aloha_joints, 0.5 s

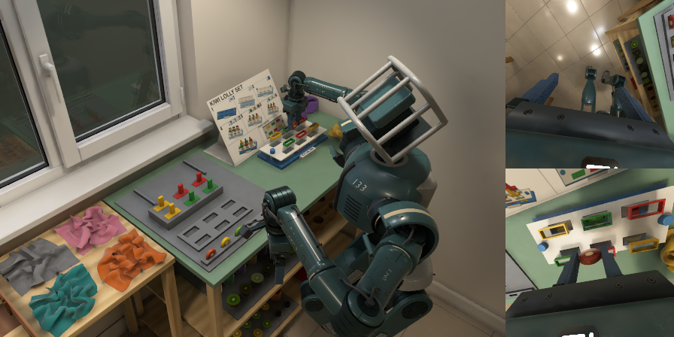R joints 102 119 -92 94 -94 99 22, 182 -653 139, 1 1 -100, -73 -68 -1, 39. L joints 105 54 -81 120 109 -103 69, 362 205 250, 0 0 -100, 0 -100 0, 110. Torso joints 373. Base. Camera 485 976 1136, -6 -80 -60, -100 7 0
[1.833, 0.948, -1.416, 2.097, 1.894, -1.804, 1.200, 1.00, 1.781, 2.073, -1.598, 1.636, -1.647, 1.734, 0.377, 0.36, 0.373, 0.000, 0.000, 0.000]

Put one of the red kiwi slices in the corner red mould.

[1.833, 0.949, -1.417, 2.097, 1.895, -1.805, 1.200, 1.00, 1.750, 1.975, -1.558, 1.157, -1.702, 1.700, -0.006, 0.35, 0.372, 0.000, 0.000, 0.000]
